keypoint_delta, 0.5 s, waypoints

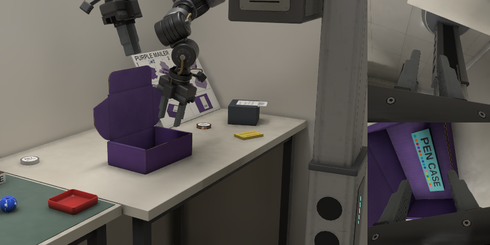R -41 406 1627, -22 96 16, 76 27 -59, 51. L -125 170 1373, 28 95 -13, 43 0 90, 25. Base. Camera 540, 0 25 97, 100 0 0

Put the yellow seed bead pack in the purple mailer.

R649504618514499519498500502 L500500501503500503499499495 B500500500
